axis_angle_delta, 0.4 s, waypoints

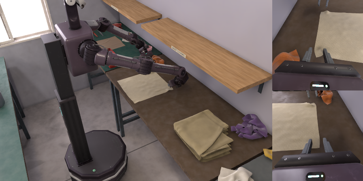R 637 -188 51, 9 73 -68, 99 -4 9, 38. L 637 121 49, 10 -73 -68, -99 -5 -9, 38. Base. Camera -248 -1514 1176, 33 74 -59, 89 -45 -7

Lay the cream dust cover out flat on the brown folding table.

right position: -0.2 0.0 0.1
left position: 0.0 0.0 0.0; rotation: 0.00 0.22 -0.97 0.3
base: 0.0 0.0 0.0
